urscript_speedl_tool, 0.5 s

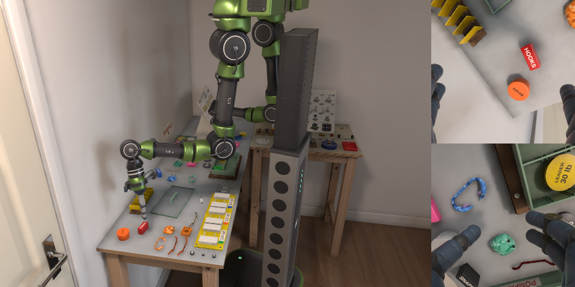R 26 808 1765, 0 100 -2, -41 -2 -91, 50, tips 0 -34 145, 12 33 147, -12 33 147. L -321 750 1069, -20 94 28, 55 34 -77, 126, tips 0 75 145, 12 -74 147, -12 -74 147. Base. Camera 893, 0 42 91, 100 1 0

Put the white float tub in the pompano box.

speedl(in_tool([-0.097, -0.167, -0.008, 0.00, 0.01, 0.43]), a=5) # right
rq_move(153) # right
set_thumb([0.000, 0.000, 0.000]) # right
set_index([0.000, 0.000, 0.000]) # right
set_middle([0.000, 0.000, 0.000]) # right
speedl(in_tool([0.000, -0.001, 0.000, 0.00, 0.00, 0.00]), a=5) # left
rq_move(0) # left
set_thumb([0.000, 0.000, 0.000]) # left
set_index([0.000, 0.000, 0.000]) # left
set_middle([0.000, 0.000, 0.000]) # left
set_base([0.000, 0.000, 0.000])
